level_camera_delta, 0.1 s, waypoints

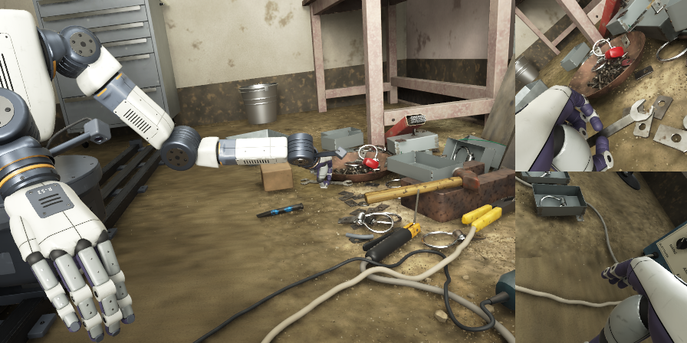R -213 237 378, 0 100 0, 73 0 -68, 96, tips 15 -12 123, 21 106 124, 4 106 125, -13 107 122, -28 104 102. L 168 402 1132, 15 95 27, -41 31 -86, 1, tips 17 -36 107, 18 -59 108, 6 -45 63, -10 -43 56, -22 -42 50. Base. Camera 460, -3 28 96, 99 12 0

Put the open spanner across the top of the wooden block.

R500499500 L464457550491485502499t500495498i501504498m500500501r500500500l501500500
